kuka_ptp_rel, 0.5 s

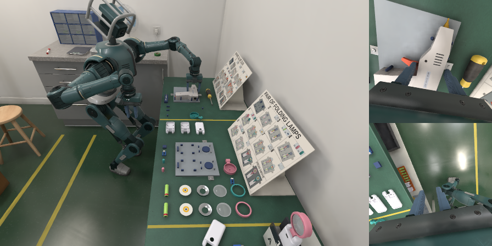R joints 122 90 -104 119 -81 105 109, 330 -409 120, 0 1 -100, -98 -19 -1, 29. L joints 101 20 -106 72 104 -82 -23, 549 99 44, 0 0 -100, 96 28 0, 70. Torso joints 264. Base. Camera 761 -1130 695, -17 78 -61, 97 24 4

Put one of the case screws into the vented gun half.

L: PTP_REL {A1 5.32, A2 1.39, A3 -0.45, A4 11.07, A5 2.79, A6 0.00, A7 23.01}
L: GRIP(25.4)
